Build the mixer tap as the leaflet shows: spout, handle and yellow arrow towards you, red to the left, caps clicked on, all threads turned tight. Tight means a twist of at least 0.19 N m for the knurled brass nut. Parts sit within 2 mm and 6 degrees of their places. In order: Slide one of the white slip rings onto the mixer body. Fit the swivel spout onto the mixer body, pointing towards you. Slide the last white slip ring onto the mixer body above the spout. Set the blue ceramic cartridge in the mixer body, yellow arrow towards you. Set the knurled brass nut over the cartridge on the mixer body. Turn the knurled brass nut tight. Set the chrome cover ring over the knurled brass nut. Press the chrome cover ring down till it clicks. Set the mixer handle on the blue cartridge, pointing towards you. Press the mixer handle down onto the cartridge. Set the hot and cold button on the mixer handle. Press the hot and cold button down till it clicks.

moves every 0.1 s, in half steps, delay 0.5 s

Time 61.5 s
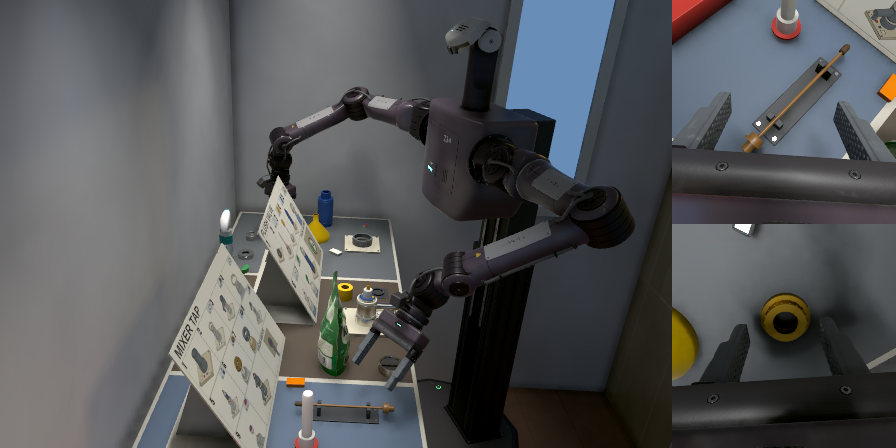C524 R462705717501600500421501561061e527598721 L528687484444570456439500579090e626594484

R500502500
hold
hold
hold
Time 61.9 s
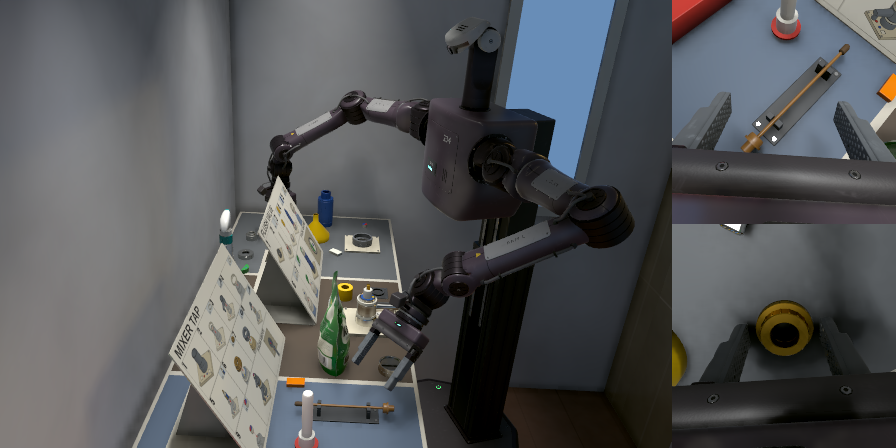C524 R462710717500600500421500561061e525601720 L528687484444570456439500579090e626594484

hold
hold
hold
hold
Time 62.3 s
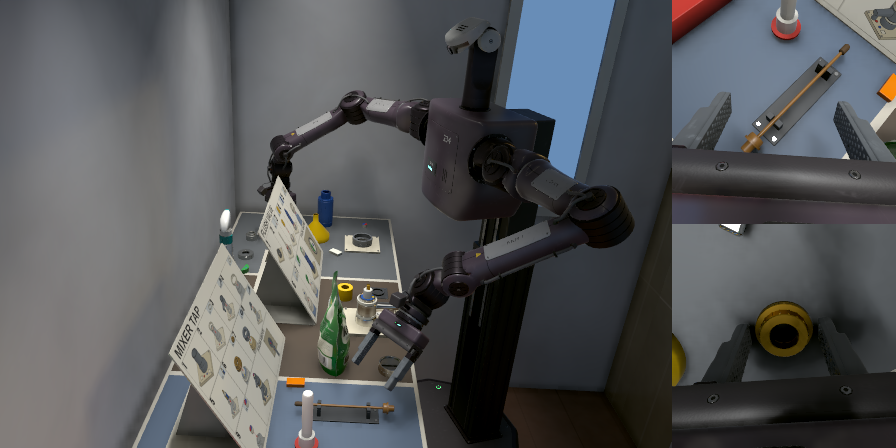C524 R462710717500600500421500561051e525601720 L528687484444570456439500579090e626594484

hold
R500472500500498500500
R497438499500494500500
R493414494500490500500
R485402489500486500500
R478398483499484498500
R474400478501484497500
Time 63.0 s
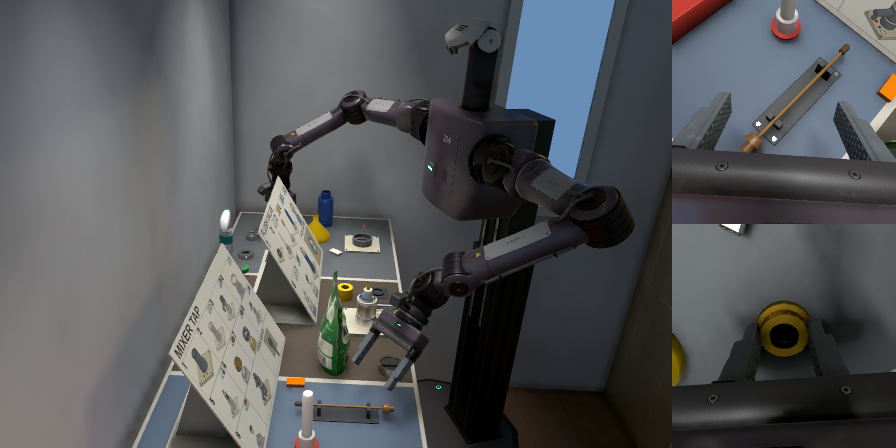C524 R462709717500600500420500561040e525601720 L528687484444570456439500579090e626594484

R471402471502482499500
R470404463500480500500e475456471
R473406455500478500500e473450465
R477408447500476500500e475438458
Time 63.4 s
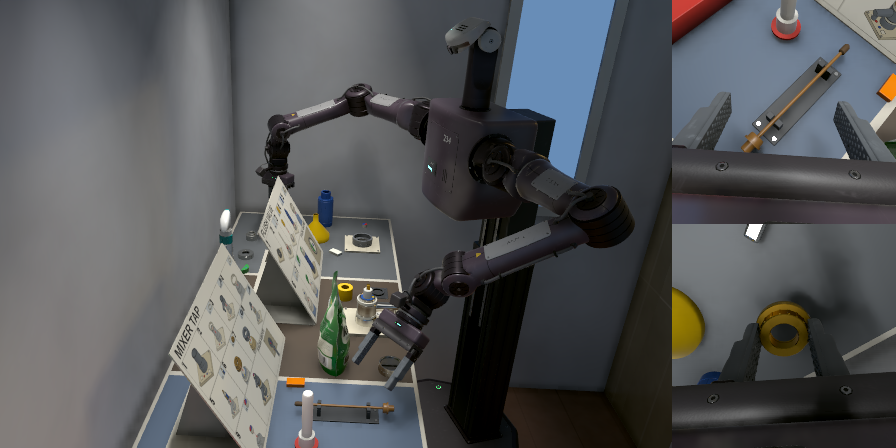C524 R459689716499600500416500553040e528595723 L528687484444570456439500579090e626594484

R482416440500476500500e480432456
R488418434500476500500e486432454
R499426423500474500500e491438456
R508434417500474500500e496444458
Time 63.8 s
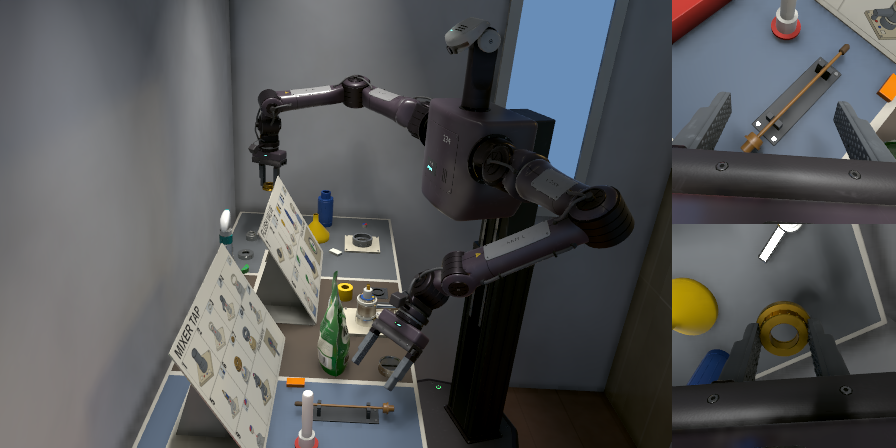C524 R452667708500600500409500540040e524588718 L528687484444570456439500579090e626594484

R518444411500472500500e501452465
R526452408500472500500e503456469
R534462407500470500500e506460472
R542472406500470500500e509460473
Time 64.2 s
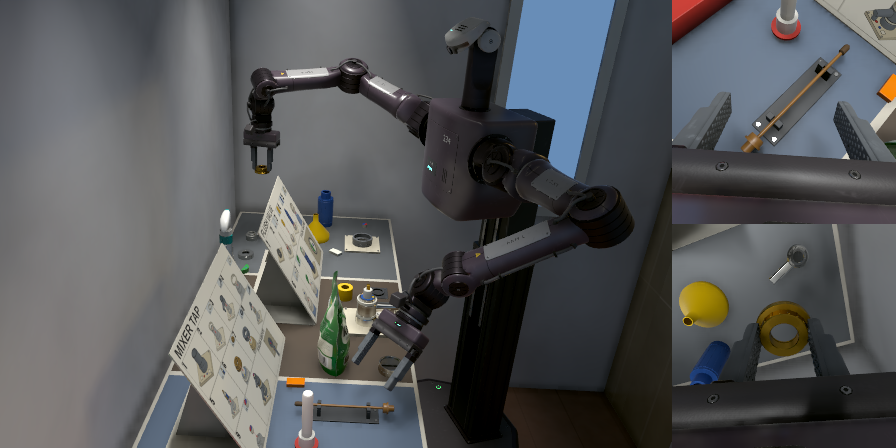C524 R448648694500600500403500522040e520573709 L528687484444570456439500579090e626594484

R548480405500470500500e511462474
R553484406497468499500e508472477
R556492409497468499500e503482480
R559498410500468500500
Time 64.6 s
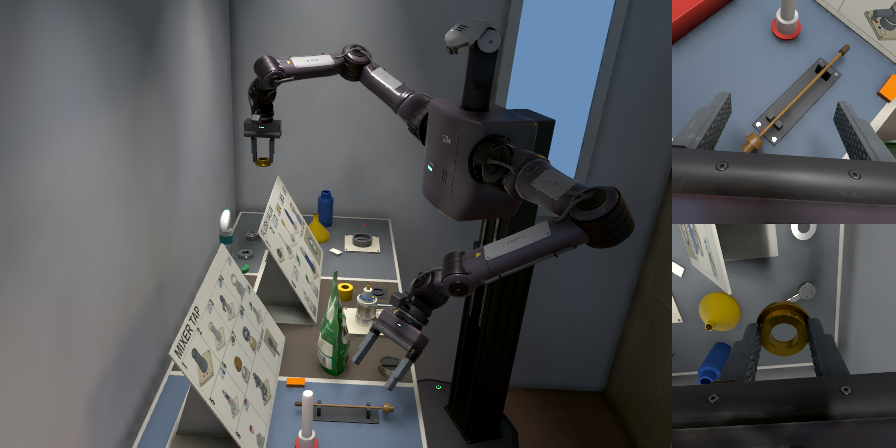C524 R452636674500600500400500501040e521562702 L528687484444570456439500579090e626593484

R561502411500466500500
R562506413497466499500
R565512414497466499500
R565516416500466500500
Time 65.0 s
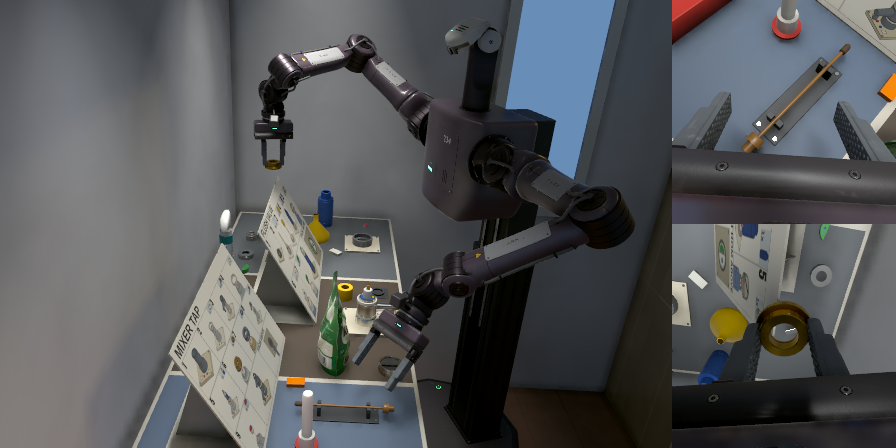C524 R463632653500600500403500476040e523554697 L528687483444570456439500579090e626594484

R566518417500466500500
R568520417497466499500e490492454
R569524419497466499500e491492450
R568528421500468500500
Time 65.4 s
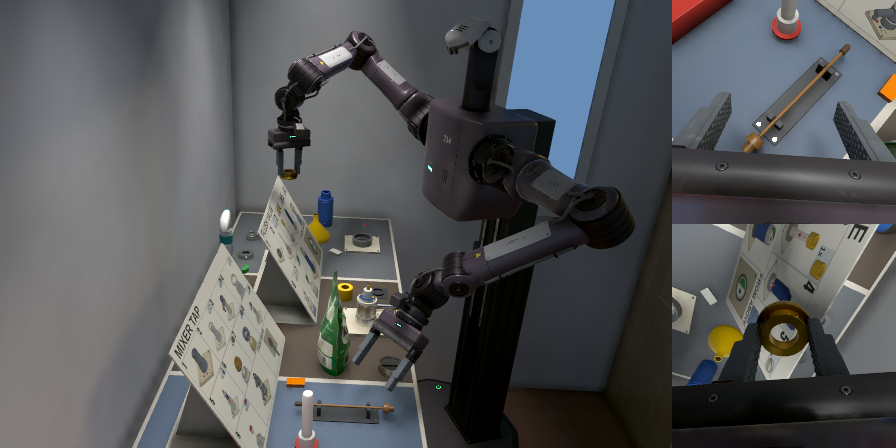C524 R476632632500600500412500452040e522552692 L528687483444570456439500579090e626594484

R568532423500468500500
R566534424498468501500
R567538426497468499500
R568542428499470498500e486520428
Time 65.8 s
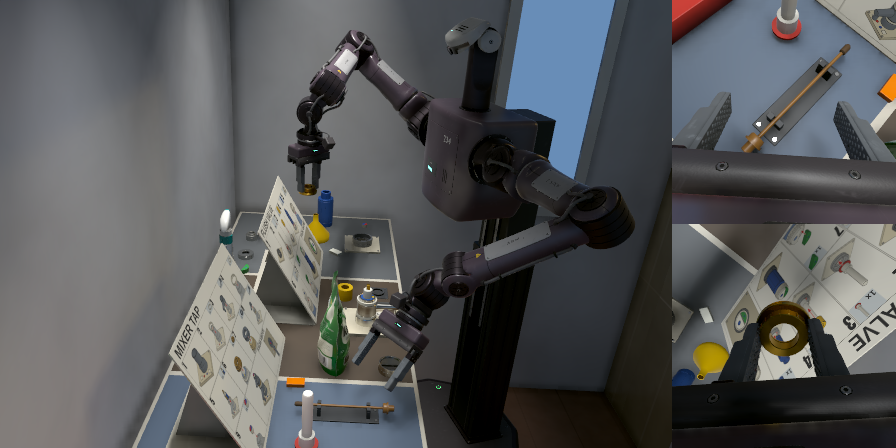C524 R491636613500600500428500431040e520550683 L528687483444570456439500579090e626594484

R567546430500470500500
R565550431498470501500
R562556434498474501500
R560564439498476501500
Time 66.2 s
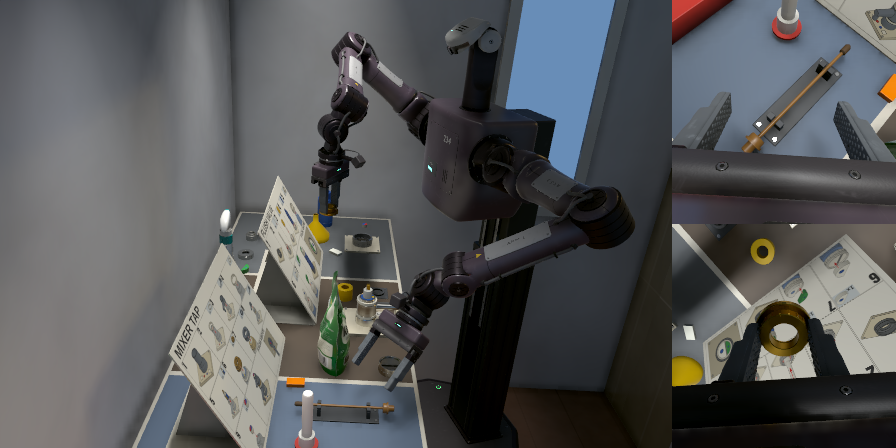C524 R506644595500600500447500415040e517551668 L528687483444570456439500579090e626594484

R552574447497476499500
R543582457499478498500
R524580475500486500500
R512572491498492501500
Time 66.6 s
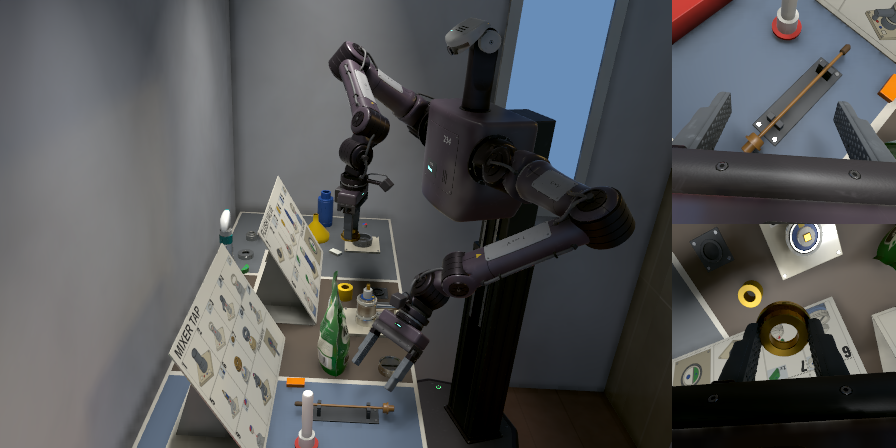C524 R520654579500600500468500405040e515555651 L528687483444570456439500579090e626594484

R503554501
R501536504
R501518502
hold
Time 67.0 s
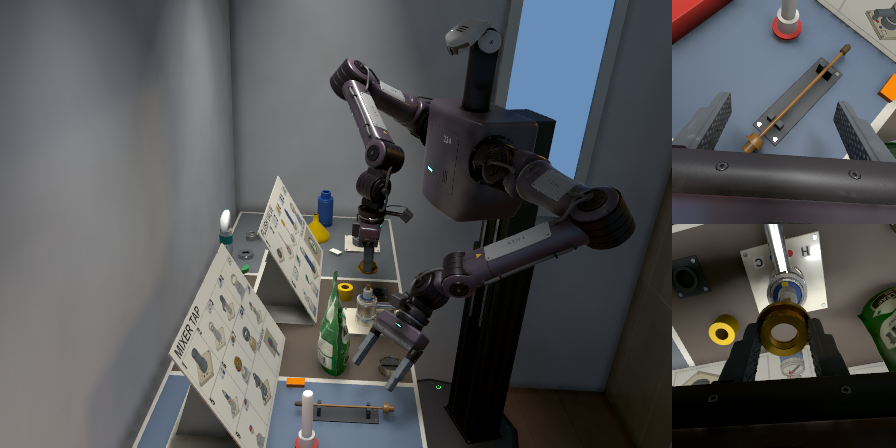C524 R531671568501600500485500401040e516564633 L528687483444570456439500579090e626594484

hold
hold
hold
hold
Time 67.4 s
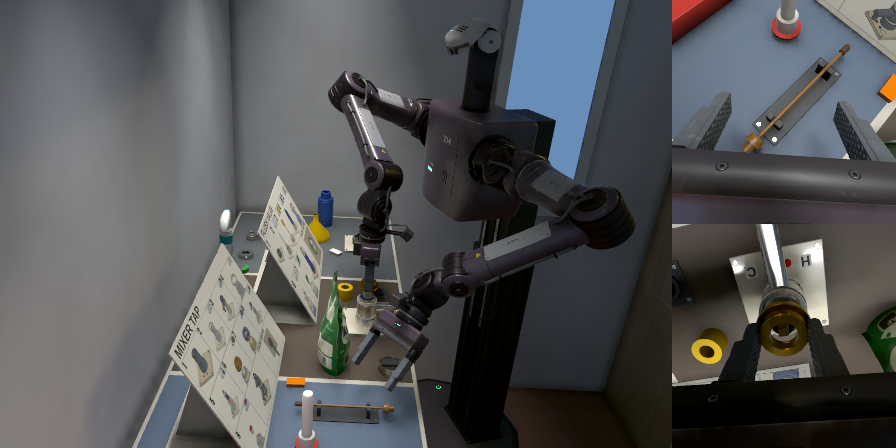C524 R531682567500600500487500401040e516571628 L528687483444570456439500579090e626594484

R501500504
R500500504
R500500504
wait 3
R503506501
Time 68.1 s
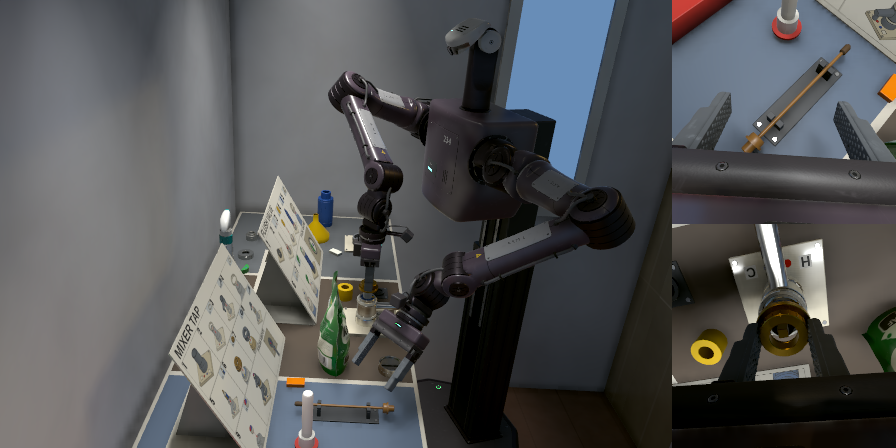C524 R531682567500600500487500401040e515571628 L528687483444570456439500579090e626594484

R503510503
R501512504
R501510502
R501510502
R501510504
R501508504
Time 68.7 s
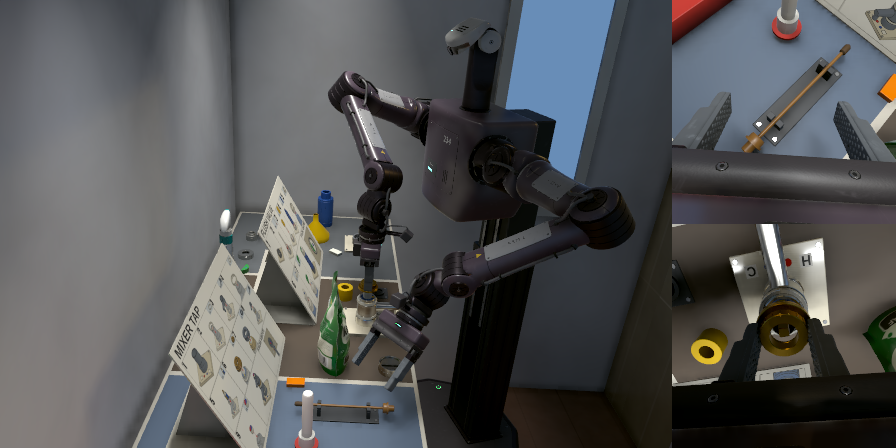C524 R531682567500600500487500401040e515571628 L528687483444570456439500579090e626594484

hold
hold
hold
R501508502
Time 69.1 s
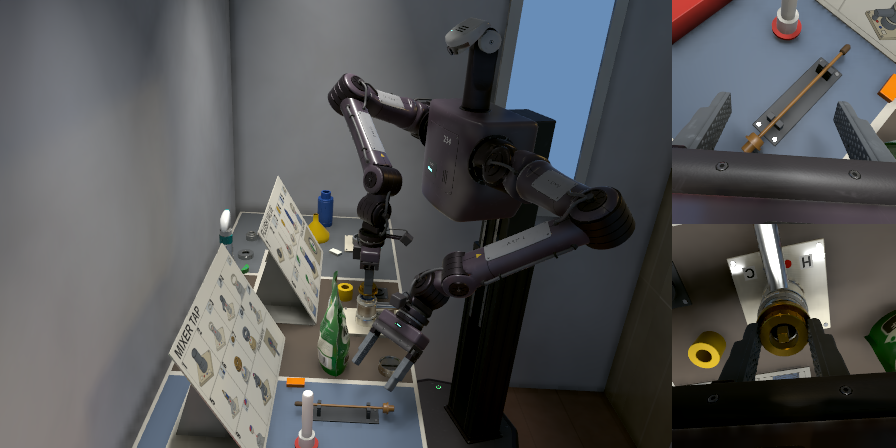C524 R531685567500600500487500401040e515573627 L528687483444570456439500579090e626594484

R501516502
R501518502
R501514502
R503508503
hold
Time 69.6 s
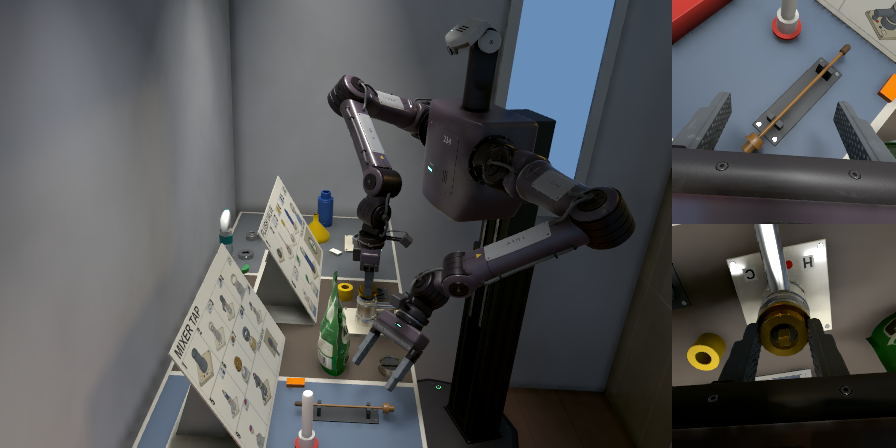C524 R531686567500600500487500401040e515573627 L528687483444570456439500579090e626594484

hold
R503504503500540500500
R503504503500582500500
R503504503500596500500
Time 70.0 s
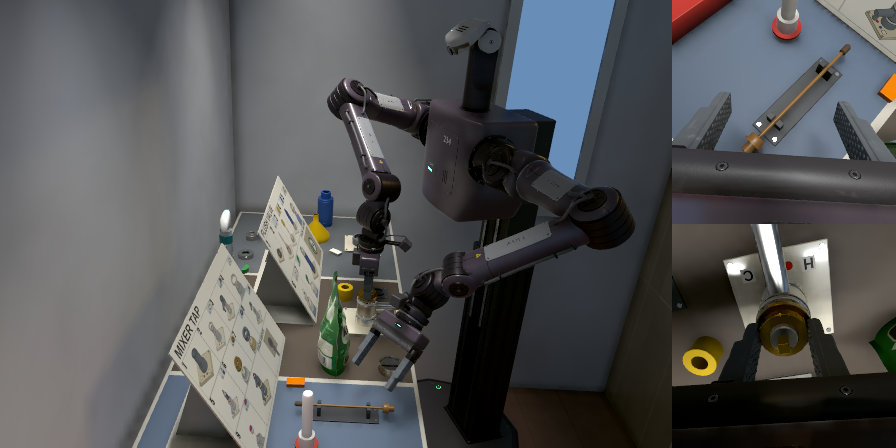C524 R531689567500600500487500401040e515575626 L528687483444570456439500579090e626594484

R503504503500598500500
R503504503500598500500
R503504503500598500500
R503502503500598500500
R503502503499598498500
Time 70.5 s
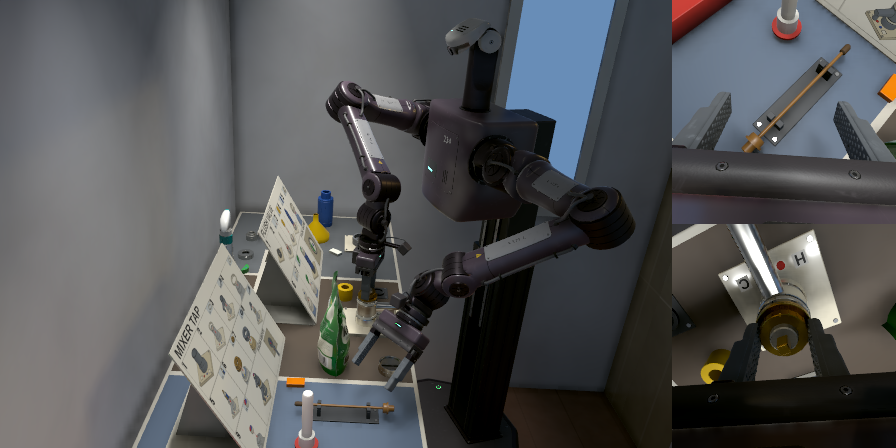C524 R531689567500600500458500409040e513578627 L528687483444570456439500579090e626594484

R503502503499600498500
R503502503500592500500
R503502503500556500500
hold
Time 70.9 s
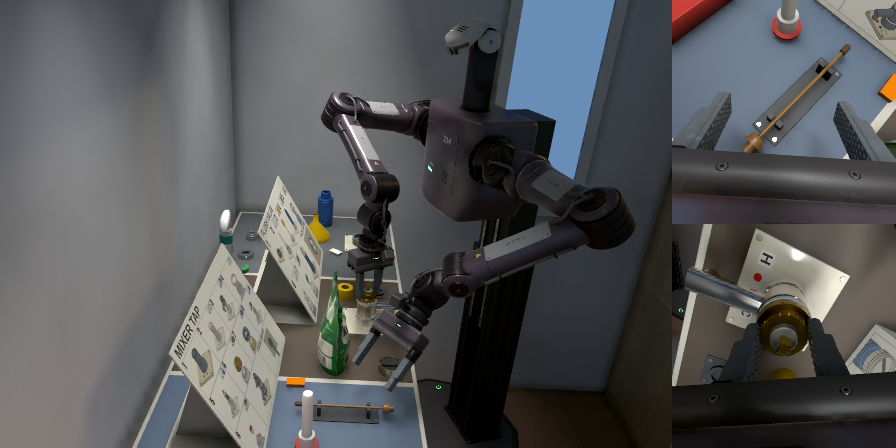C524 R531689567500600500408500462040e510586629 L528687483444570456439500579090e626594484

hold
hold
R503502503500500500513
hold
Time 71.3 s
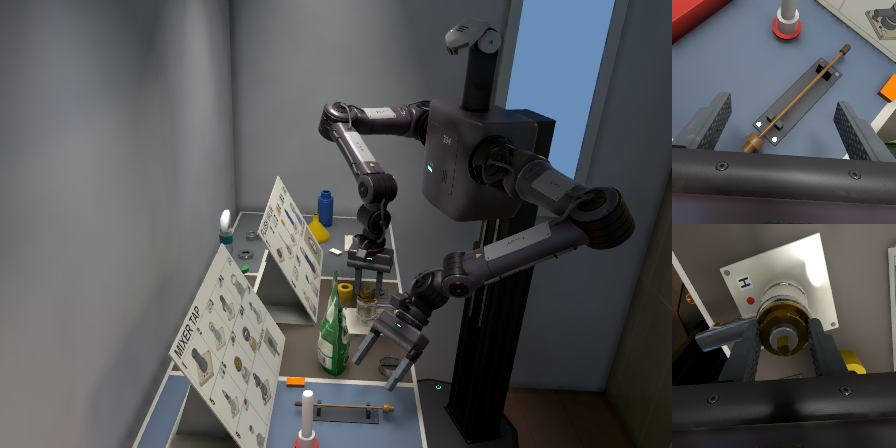C524 R531689567500600500406500533040e508593631 L528687483444570456439500579090e626594484

hold
hold
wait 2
R501500502500492500500
R501498502500478500500
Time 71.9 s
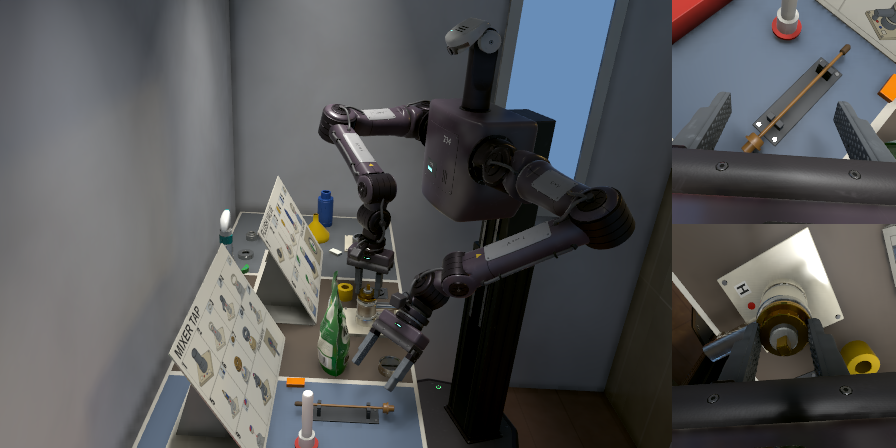C524 R531689567500600500409500541040e508593631 L528687483444570456439500579090e626594484

R499498503500452500500e503476497
R501500502500422500500
R501502502500406500500
R501502504500402500500
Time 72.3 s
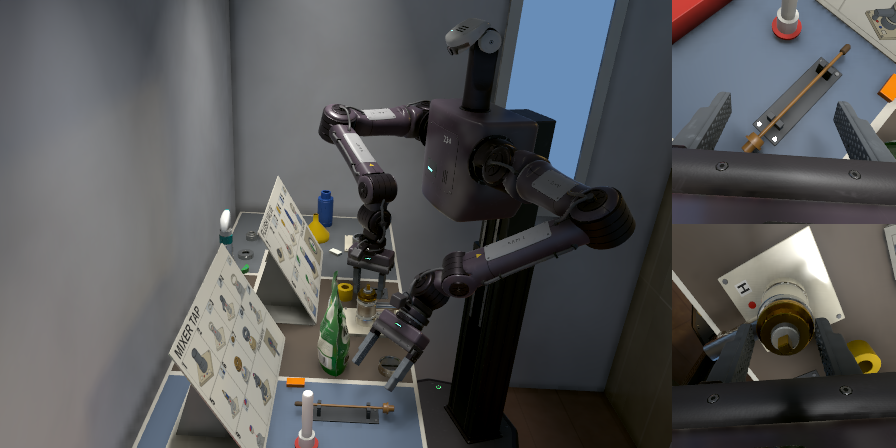C524 R531689567500600500408500540053e508593631 L528687483444570456439500579090e626594484

R501500502498400501500
R501500502499398498500
R501502504500398500500
R501502502500400500500
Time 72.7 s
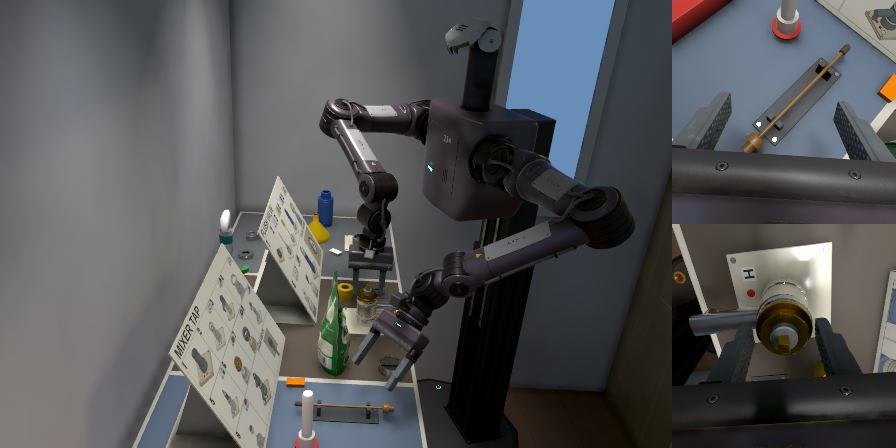C524 R531689567500600500400500496053e509589630 L528687483444570456439500579090e626593484

R503500501500400500500
R501500502500400500500
R501502504500424500500e519470488
R501502504500464500500
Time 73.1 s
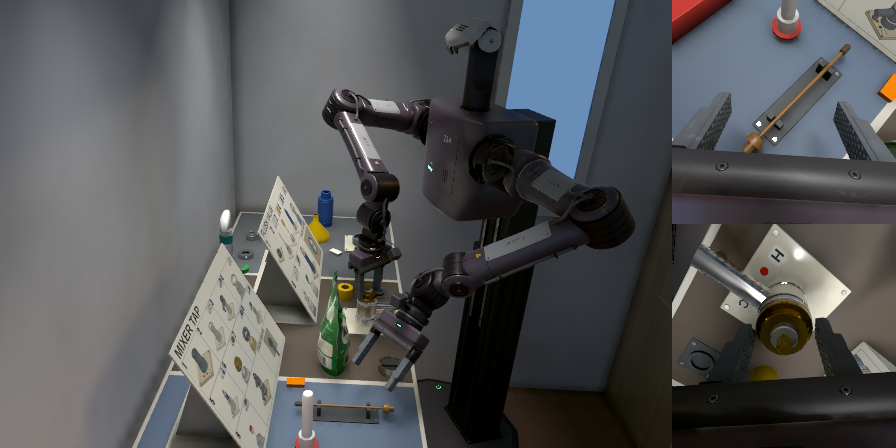C524 R531689567500600500431500427053e511582628 L528687483444570456439500579090e626594484

hold
hold
R501500502500502500482
hold
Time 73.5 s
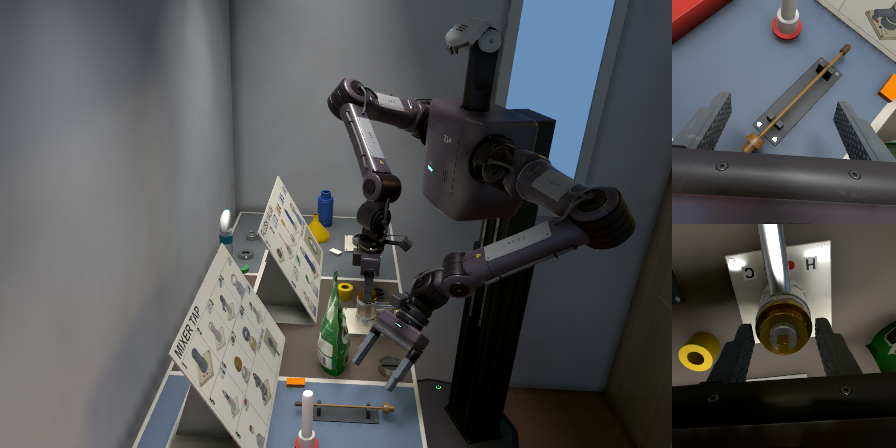C524 R531689567500600500499500400053e515575625 L528687483444570456439500579090e626594484

hold
hold
hold
hold
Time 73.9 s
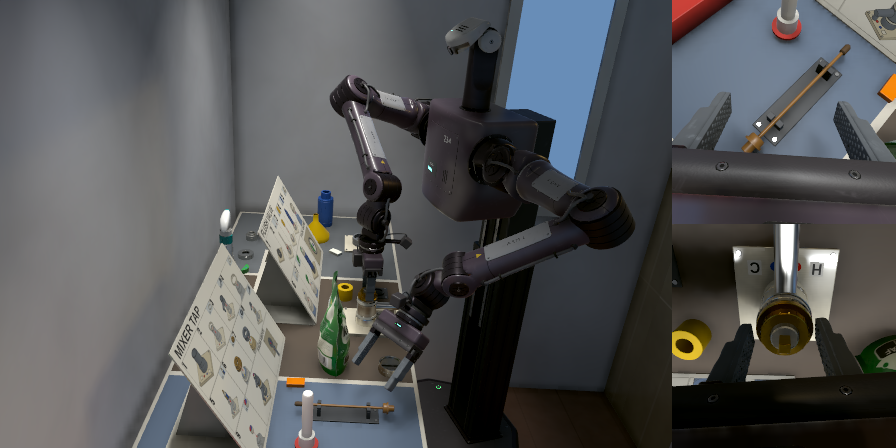C524 R531689567500600500508500400053e517573625 L528687483444570456439500579090e626594484

hold
hold
R501502502498546501500
R501502502498592501500
